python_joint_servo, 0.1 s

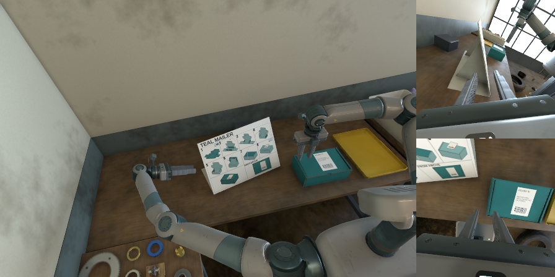R joints 112 25 -97 108 -72 86 -98, 540 -64 205, 3 0 -100, -2 -100 0, 37. L joints 66 57 -55 42 144 -105 -63, 636 480 162, 6 -96 -27, -84 -19 50, 44. Torso joints 597. Base. Camera -107 418 1101, 71 -4 -71, -17 -98 -11
right.servo_j([1.955, 0.441, -1.701, 1.887, -1.260, 1.497, -1.712])
right.gripper.move(0.037)
left.servo_j([1.152, 0.999, -0.953, 0.730, 2.517, -1.840, -1.100])
left.gripper.move(0.044)
torso.move(0.597)
base.move(0.000, 0.000, 0.000)

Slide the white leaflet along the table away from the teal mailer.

finish()
